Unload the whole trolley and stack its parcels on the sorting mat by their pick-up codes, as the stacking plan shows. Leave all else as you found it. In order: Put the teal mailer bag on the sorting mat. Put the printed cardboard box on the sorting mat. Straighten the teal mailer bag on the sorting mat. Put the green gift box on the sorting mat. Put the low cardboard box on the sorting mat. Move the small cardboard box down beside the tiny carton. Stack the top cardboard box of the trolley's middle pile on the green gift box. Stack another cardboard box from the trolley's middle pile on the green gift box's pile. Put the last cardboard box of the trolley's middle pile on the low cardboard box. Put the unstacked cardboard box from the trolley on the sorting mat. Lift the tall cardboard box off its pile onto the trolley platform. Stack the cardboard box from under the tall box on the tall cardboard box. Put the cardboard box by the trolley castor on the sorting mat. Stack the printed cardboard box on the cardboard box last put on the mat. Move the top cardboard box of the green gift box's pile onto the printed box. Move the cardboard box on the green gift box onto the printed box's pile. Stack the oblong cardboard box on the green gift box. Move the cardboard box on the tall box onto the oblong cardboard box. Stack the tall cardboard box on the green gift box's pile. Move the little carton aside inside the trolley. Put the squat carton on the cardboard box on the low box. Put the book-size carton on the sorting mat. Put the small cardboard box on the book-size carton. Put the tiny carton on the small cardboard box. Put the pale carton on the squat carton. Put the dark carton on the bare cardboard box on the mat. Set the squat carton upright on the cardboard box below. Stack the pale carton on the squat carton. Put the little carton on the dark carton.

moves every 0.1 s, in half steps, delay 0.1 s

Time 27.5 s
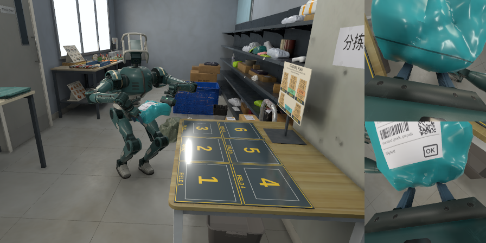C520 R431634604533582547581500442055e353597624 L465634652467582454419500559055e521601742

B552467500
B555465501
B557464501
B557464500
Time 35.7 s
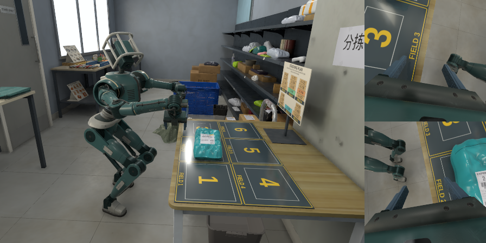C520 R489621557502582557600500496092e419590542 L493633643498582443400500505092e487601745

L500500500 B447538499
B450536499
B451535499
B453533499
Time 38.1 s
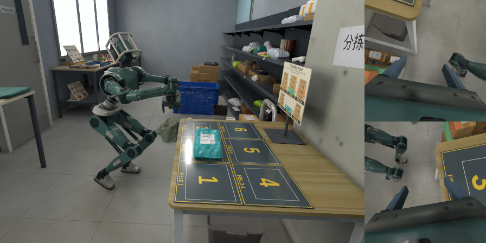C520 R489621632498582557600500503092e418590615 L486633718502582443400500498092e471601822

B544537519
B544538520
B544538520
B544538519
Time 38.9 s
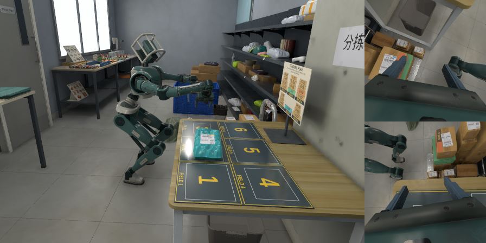C520 R541621668492582556599500514092e469590641 L529633753508582444401500487092e501601853

B533527514
B529523512
B524520510
B519516508
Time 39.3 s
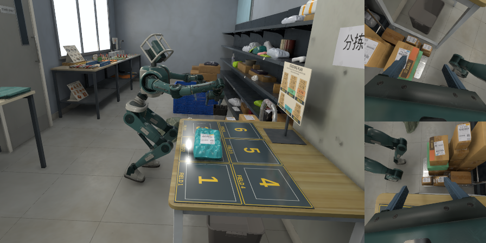C520 R562621685489582556598500518092e493590656 L546633769510582444402500482092e514601870

B514512506
B509507504
hold
hold
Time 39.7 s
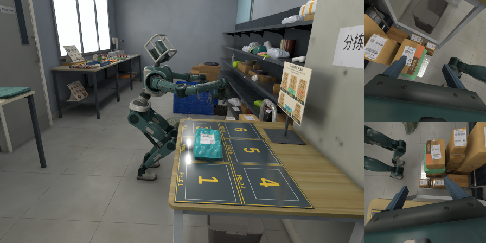C520 R567621690489582556598500519092e499590660 L550633774511582444402500481092e518601874

hold
hold
hold
R501512507496502498493 L501510503504498502493
R503526517493504497500 L503520508507494503500
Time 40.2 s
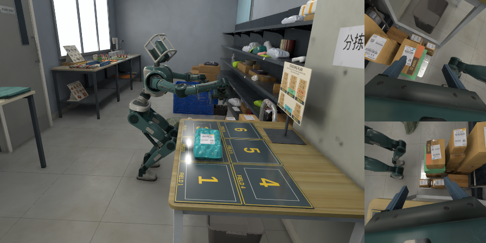C520 R567621690489582556598500519092e499591660 L550633774511582444402500481092e518601873

R507542528488506497500 L506534516511490505500
R511556537485508495493 L507546521514486507493
R513570546481510493500 L510558525518484509500
R511576550478510494493 L509564527520482510496
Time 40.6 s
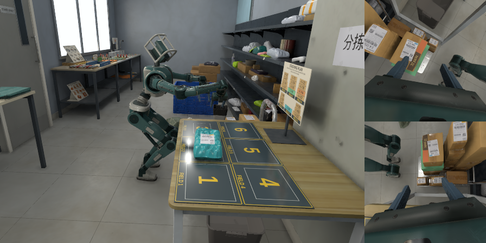C520 R569631696495588547599498514078e498595660 L551642777512588453404498473078e518603872

R512578553477510493500 L510566529522482510500
R515578552478512491493e511518514 L510564529522482510500
R512580553478512491500e515516519 L508564528522482510500
R512578553478510491493 L508564528522480510500
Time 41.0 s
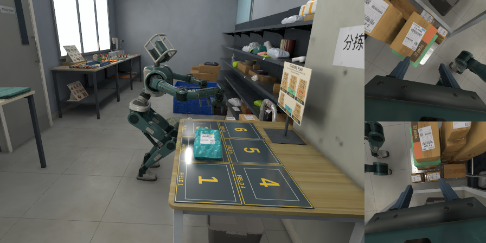C520 R572649708503595531600495506064e501599663 L554656783510595469409496459074e519606869

R513576551478510491500 L508564528522480510500
R513578551478512491493 L508564528522482510500
R513578551478512491500 L508564528522482510500
R511576550477510493495 L508562528522482510500e509512473
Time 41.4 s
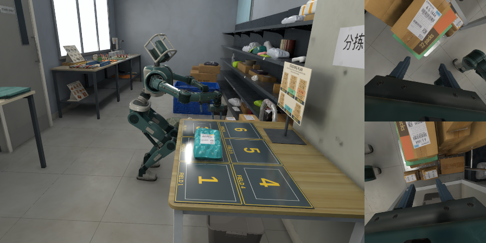C520 R574664718510598516599490501049e505603669 L556668789506599484415496447074e520608865

R511568545479510492500 L508558526520484510500e509510473
R510558540481508493500 L507548521516486508500
R508546530487506496500 L505536518513488506500
R506530520491504496500 L503524512507492503500
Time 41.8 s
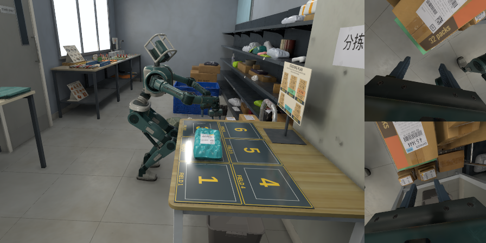C520 R577680729516599498599484495044e512610683 L558682795499600500423499436074e522612859

R502514510 L500512504504496502500
hold
hold
hold
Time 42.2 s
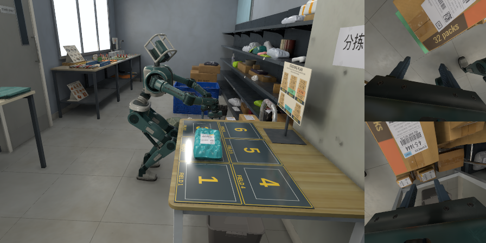C520 R577683731517598495598483494044e513611685 L558684796497600503425500434074e522613858

R504514500 L502512496501498498500
R508530502500496500500 L501530494501496498500
R512552503500492500500e508518526 L498554490500494500500
R516568503500492500500 L499568488500492500500
